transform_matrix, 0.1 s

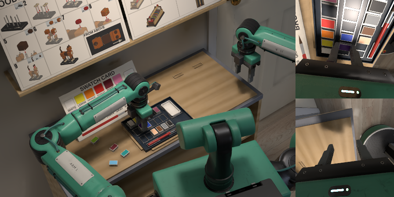R 587 -360 120, -1 0 -100, -97 -26 1, 60. L 562 79 38, 0 1 -100, -97 -25 0, 29. Base. Camera -605 333 1331, 70 -17 -70, -32 -95 -8
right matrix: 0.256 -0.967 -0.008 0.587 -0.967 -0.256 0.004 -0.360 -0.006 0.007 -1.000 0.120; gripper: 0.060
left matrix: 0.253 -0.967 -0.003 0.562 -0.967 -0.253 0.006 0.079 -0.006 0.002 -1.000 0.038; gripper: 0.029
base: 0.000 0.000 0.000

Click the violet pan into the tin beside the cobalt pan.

right matrix: 0.256 -0.967 -0.009 0.587 -0.967 -0.256 0.003 -0.360 -0.005 0.008 -1.000 0.120
left matrix: 0.253 -0.967 -0.003 0.562 -0.967 -0.253 0.006 0.078 -0.006 0.002 -1.000 0.035; gripper: 0.018
